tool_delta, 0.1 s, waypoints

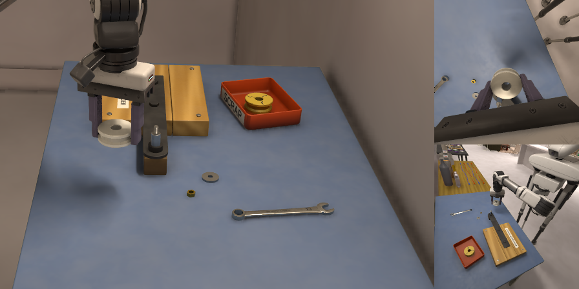R -125 573 1024, 0 100 0, -96 0 27, 56. Base. Camera 679, 3 50 87, 100 -7 0

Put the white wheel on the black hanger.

R442475492500500500490 B500500500
